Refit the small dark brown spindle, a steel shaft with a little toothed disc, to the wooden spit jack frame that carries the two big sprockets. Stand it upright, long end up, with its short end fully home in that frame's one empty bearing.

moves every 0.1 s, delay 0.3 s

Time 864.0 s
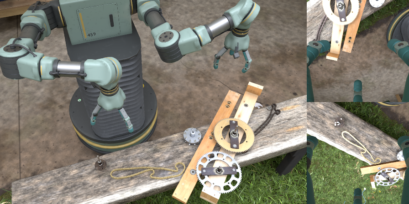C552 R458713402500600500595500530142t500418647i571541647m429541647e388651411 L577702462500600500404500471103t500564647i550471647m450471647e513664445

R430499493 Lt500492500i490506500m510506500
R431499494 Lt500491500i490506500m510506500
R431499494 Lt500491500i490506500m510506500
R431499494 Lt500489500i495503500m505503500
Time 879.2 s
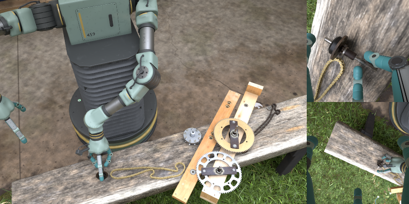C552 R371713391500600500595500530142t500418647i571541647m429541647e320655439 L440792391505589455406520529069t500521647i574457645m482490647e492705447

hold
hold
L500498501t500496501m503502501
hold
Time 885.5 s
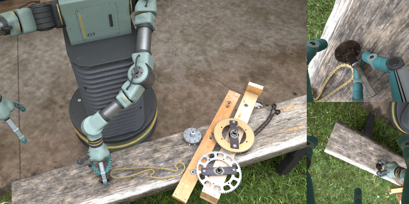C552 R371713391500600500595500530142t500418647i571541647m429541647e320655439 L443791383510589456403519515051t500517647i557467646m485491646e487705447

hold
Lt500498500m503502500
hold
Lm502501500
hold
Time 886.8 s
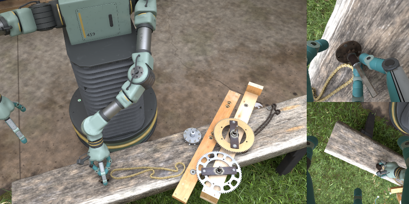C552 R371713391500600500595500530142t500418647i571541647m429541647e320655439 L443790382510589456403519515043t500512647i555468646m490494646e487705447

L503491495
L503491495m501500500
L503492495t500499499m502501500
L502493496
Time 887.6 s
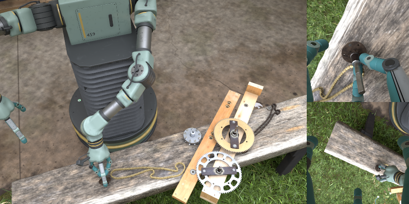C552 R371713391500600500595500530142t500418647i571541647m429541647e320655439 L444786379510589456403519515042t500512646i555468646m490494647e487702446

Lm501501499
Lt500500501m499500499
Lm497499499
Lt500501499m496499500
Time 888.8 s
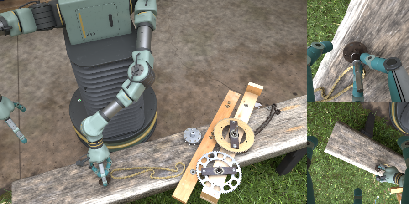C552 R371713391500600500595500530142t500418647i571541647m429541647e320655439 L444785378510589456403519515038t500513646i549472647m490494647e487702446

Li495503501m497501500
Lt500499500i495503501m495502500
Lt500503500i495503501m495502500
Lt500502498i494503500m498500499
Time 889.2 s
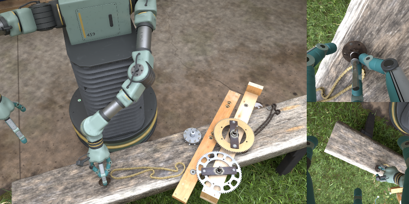C552 R371713391500600500595500530142t500418647i571541647m429541647e320655439 L444785378510589456403519515030t500510647i543475649m492494647e487702446

Lt500503499i494503500m502499499
Li494503500m505497499
Lt500501501i495503500m507498499
L500498500i495503500m507497499
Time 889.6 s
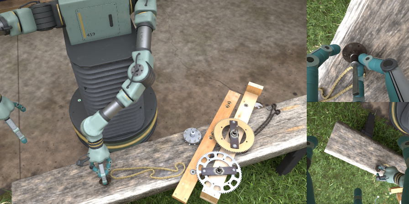C552 R371713391500600500595500530142t500418647i571541647m429541647e320655439 L444785378510589456403519515029t500510647i537479650m487496647e487702446

L501497499i495503500m505499500
L501496498i495503499m502500500
L502495498i494503499m498503500
L502496498i495503499m495504500
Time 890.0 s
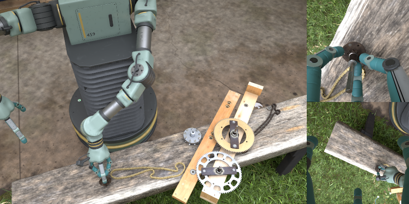C552 R371713391500600500595500530142t500418647i571541647m429541647e320655439 L444785378510589456403519515023t500512646i531482649m492493646e487702446

L501497499i495503499m495503500
Li495503500m497500501
Li495503499m500499500
Li495503499
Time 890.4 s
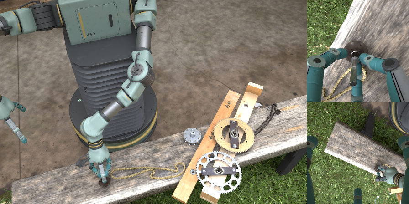C552 R371713391500600500595500530142t500418647i571541647m429541647e320655439 L445784377510589456403519515017t500512647i524486649m491495646e487701446

Li495503499m501499500
Li495503499m501499500
Li496503499m501498500
Lt500495500i498501499m501500500
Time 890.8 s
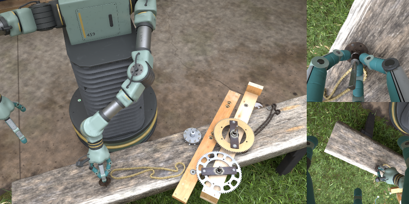C552 R371713391500600500595500530142t500418647i571541647m429541647e320655439 L445784377510589456403519515015t500512647i519489648m489495647e486701446

Lt500496498i495503497m505503497
Lt500493496i490506495m510507494
Lt500490493i485509491m515510490
L501497501t500490494i486509492m514508491
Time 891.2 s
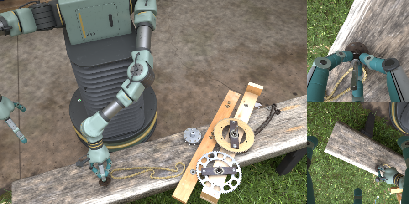C552 R371713391500600500595500530142t500418647i571541647m429541647e320655439 L445784377510589456403519515012t500512647i516491647m489494647e486701446

L501493501t500493497i490506495m510505495
L501487501m510504495
L502476502
L505466504
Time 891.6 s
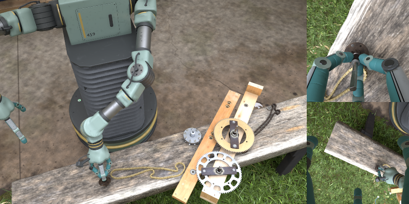C552 R371713391500600500595500530142t500418647i571541647m429541647e320655439 L445784377510589456403519515009t500510646i514491646m490496646e486702446

L511460507t500492496i489507495m511505494e523475493
L515462509t500491495i488507494m513506493
L513474508t500490494i486508492m514507492
L507486505
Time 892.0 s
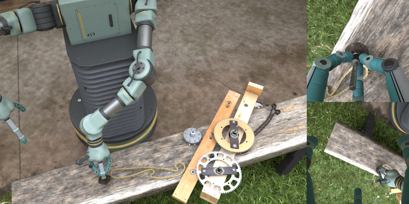C552 R371713391500600500595500530142t500418647i571541647m429541647e320655439 L445779377510589456403519515010t500510646i515491647m490496646e489697444

L502494503
Li487509493m514506492
hold
hold
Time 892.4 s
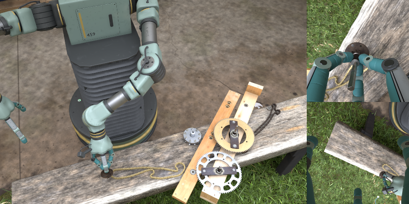C552 R372713391500600500595500530142t500418647i571541647m429541647e320655439 L449770379510589456403518515009t500510646i514491647m490496646e497690443

L504495503500499500500
L510491506500497500500
L521485513500492501500
L534479520501488503500
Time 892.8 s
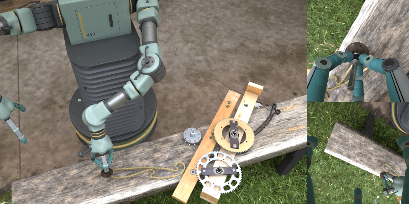C552 R371713391500600500595500530142t500418647i571541647m429541647e320655439 L449769380510589456403519515009t500510646i515491647m491496646e497690443

L547475527501484504500
L554473531502481504500
L558476535502480504500
L559479535502480504500
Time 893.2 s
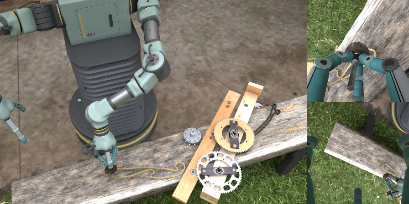C552 R371713391500600500595500530142t500418647i571541647m429541647e320655439 L457765384513590458402517506009t500510646i515491647m491496646e508685444

L561482536502480504500
L561485536502480504500
L562488536502480504500
L562491536502480504500
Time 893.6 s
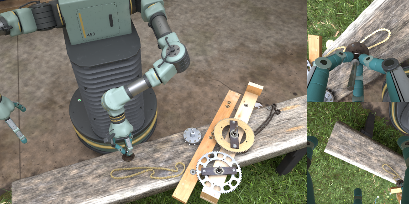C552 R371713391500600500595500530142t500418647i571541647m429541647e319655439 L476757395517591463402512485009t500510646i515491647m491496646e526678449

L562492536502480504500
L562494536502480504500
L562496536502480504500e549502543
L562497536502480504500
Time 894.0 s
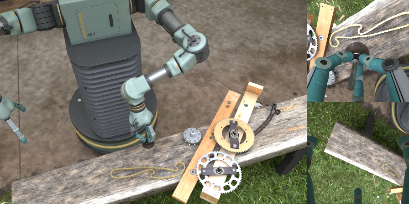C552 R371713391500600500595500530142t500418647i571541647m429541647e319655439 L496754407520593469408507463009t500510646i515491647m491496646e544675460

L562498536502480504500
L562497536502480504500
L562498536502480504500
L562498537502480505500
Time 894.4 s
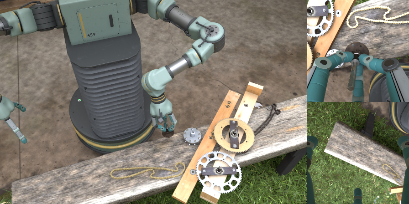C552 R371713391500600500595500530142t500418647i571541647m429541647e319656439 L517753420522595476418504442009t500510646i515491647m491496646e560676475

L562499537502480504500
L562499536502480504500
L562499536502480504500
L562499535502480504500
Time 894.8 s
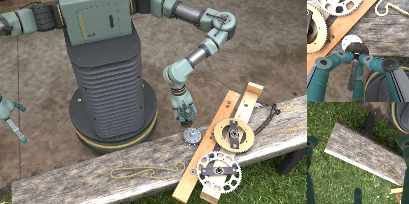C552 R371713391500600500595500530142t500418647i571541647m429541647e320656439 L537753432521596483434501425009t500510646i515491647m491496646e572676494

L562500536502480504500
L562501536502480504500
L562503536502480504500
L562504535502480504500e505500538
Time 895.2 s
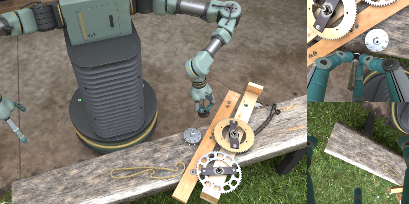C552 R372713391500600500595500530142t500418647i571541647m429541647e320656439 L555753443520597489450500413009t500510646i515491647m491496646e577676508

L562507536502480504500e503500532
L562509536502480504500e502500528
L561512536501480504500e501502523
L560514535501481503500e501503514
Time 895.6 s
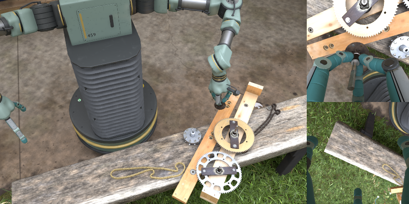C552 R372713391500600500595500530142t500418647i571541647m429541647e320656439 L576755455517598495471500404009t500510646i515491647m491496646e580677524

L556515532501482503500
L551516530502483503500
L541514524501486502500
L529510517501490501500
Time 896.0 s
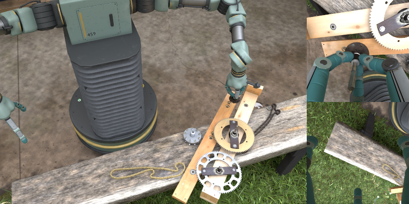C552 R372713391500600500595500530142t500418647i571541647m429541647e320656439 L596759467512599501494501400009t500510646i515491647m491496646e580677533

L516505510500494501500
L507501504500497500500
L502499502
hold
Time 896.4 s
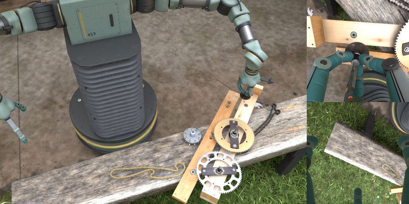C552 R372713391500600500595500530142t500418647i571541647m429541647e320656439 L611765476508600504511503401009t500510646i515491647m491496646e580678534

hold
hold
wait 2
L498498500
hold
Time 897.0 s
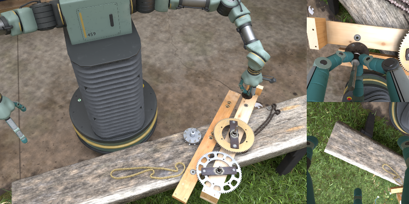C552 R372713391500600500595500530142t500418647i571541647m429541647e320656439 L613766477508600504514503401009t500510646i515491647m491496646e580679533

Lt499491496i486509492
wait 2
L503502500
L506507500
L509513500500500501500
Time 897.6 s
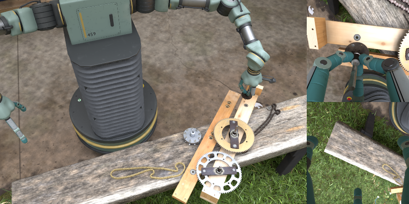C552 R372713391500600500595500530142t500418647i571541647m429541647e320656439 L613766477508600504514503401009t500510646i515492647m491496646e580679533

L510517500
L508519500
L505518501499500500500
L502515501
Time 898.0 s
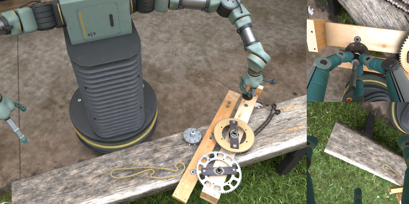C552 R372713391500600500595500530142t500418647i571541647m429541647e320656439 L614768477508600505514503401009t500510646i515492647m491496646e580680532

L501512501
L500508500
L500504501
L499501500
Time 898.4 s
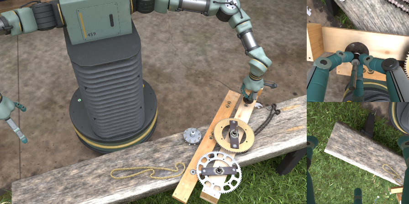C552 R372713391500600500595500530142t500418647i571541647m429541647e320656439 L617775477507600504514503401009t500510646i515492647m491496646e579683528

L499500500
L499501500
L499501501
hold
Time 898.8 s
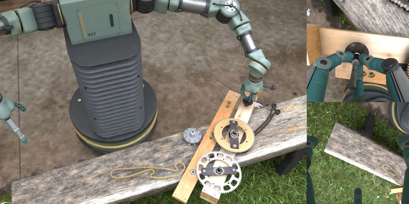C552 R372713391500600500595500530142t500418647i571541647m429541647e320656439 L617778477507600504514503401009t500510646i515492647m491496646e579685527

L499499501
hold
hold
L499501501
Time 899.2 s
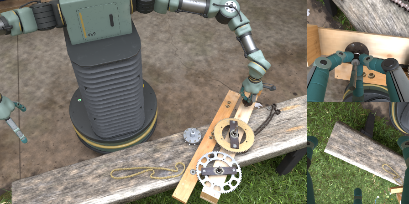C552 R372713391500600500595500530142t500418647i571541647m429541647e320656439 L617779477507600504514503401009t500510646i515492647m491496646e579685527

L499503501499500500500
L499506501
L499507500
L499507500
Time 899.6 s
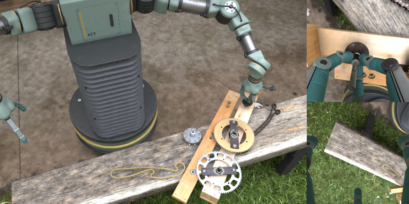C552 R372713391500600500595500530142t500418647i571541647m429541647e320656439 L617780477507600504514503401009t500510646i515492647m491496646e579685527

L499505501
L499502501
hold
hold
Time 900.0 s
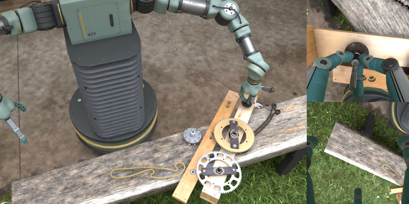C552 R372713391500600500595500530142t500418647i571541647m429541647e320656439 L617783477507600503514502401009t500510646i515492647m491496646e579687526

Lt500493496i489506494m510504495
L499499501t500498499i496502499m503501499
Lt500501500i501500500m499500500
L500498501t500502500i502499500m498499500
L500496501t500503500i503499500m497498500
L500492500t500504500i503498500m496498500
L499481500t500514500i509494499m489493500
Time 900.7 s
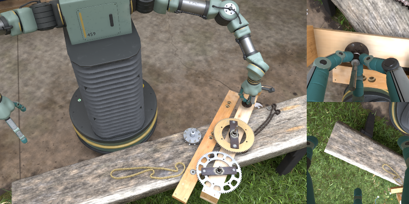C552 R372713391500600500595500530142t500418647i571541647m429541647e320656439 L617783477507600503514502401011t500511646i516491647m490495646e579687526

L499468500t500521500i516491499m482489500
L499453501t500521500i515491499m482488500
L498442501i509495500
L498440501
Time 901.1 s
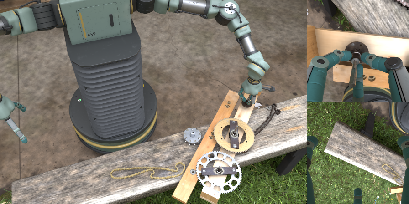C552 R372713391500600500595500530142t500418647i571541647m429541647e320656439 L617781477507600503513502401021t500517646i520489647m486493646e579686527

L497443500
L497453500
L497464499
L498477500
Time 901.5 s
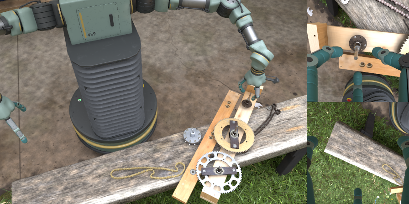C552 R372713391500600500595500530142t500418647i571541647m429541647e320656439 L616764477507600503514502401059t500537646i533481646m469482646e580679533

hold
hold
hold
hold
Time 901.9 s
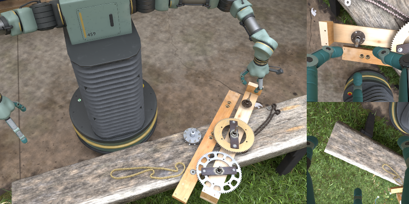C552 R372713391500600500595500530142t500418647i571541647m429541647e320656439 L616751477507600503514502401060t500538646i533481646m468481646e580675536

hold
hold
hold
hold
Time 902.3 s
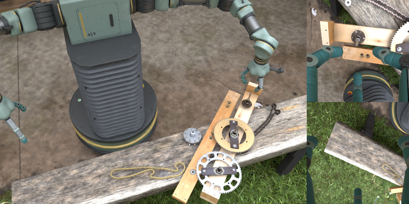C552 R372713391500600500595500530142t500418647i571541647m429541647e320656439 L616750477507600503514502401060t500538646i533481646m468481646e580675537

hold
hold
hold
hold
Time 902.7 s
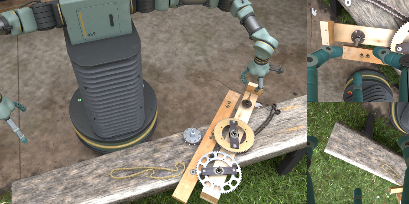C552 R372713391500600500595500530142t500418647i571541647m429541647e320656439 L616750477507600503514502401060t500538646i533481646m468481646e580675536

done
